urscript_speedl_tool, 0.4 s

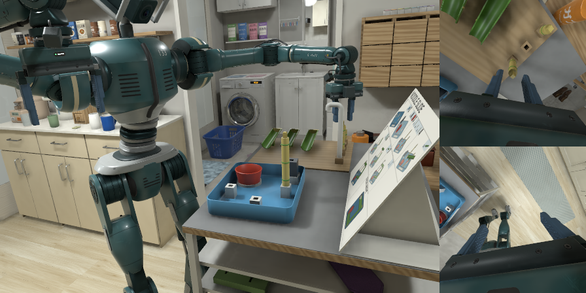R -297 105 609, 0 100 0, -77 0 -64, 110. L 406 282 1096, 0 100 1, 99 0 11, 40. Base. Camera 423, -2 31 95, 100 8 0

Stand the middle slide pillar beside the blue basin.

speedl(in_tool([0.000, 0.000, 0.000, 0.00, 0.00, 0.00]), a=5) # right
rq_move(0) # right
speedl(in_tool([0.000, 0.000, 0.101, 0.00, 0.00, 0.00]), a=5) # left
rq_move(163) # left
set_base([0.000, 0.000, 0.000])
